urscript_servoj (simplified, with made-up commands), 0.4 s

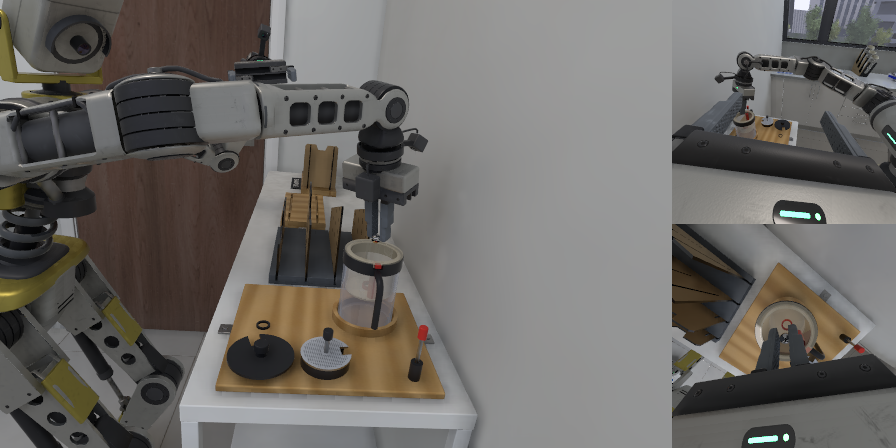R joints 108 22 -104 53 -68 82 -20, 610 -153 166, 15 17 -97, 77 -64 0, 14. L joints 55 43 -9 117 -64 67 -25, 384 112 379, 17 -98 -7, -98 -15 -16, 110. Torso joints 357. Base. Camera 475 -791 411, 9 93 -35, 99 -6 10
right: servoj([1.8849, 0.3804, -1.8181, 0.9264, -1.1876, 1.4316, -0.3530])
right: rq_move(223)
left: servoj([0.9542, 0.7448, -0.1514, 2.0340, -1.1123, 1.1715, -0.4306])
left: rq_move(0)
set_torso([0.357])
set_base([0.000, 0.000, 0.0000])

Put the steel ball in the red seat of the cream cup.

right: servoj([1.8472, 0.3983, -1.8275, 0.9679, -1.2076, 1.3804, -0.3373])
right: rq_move(239)
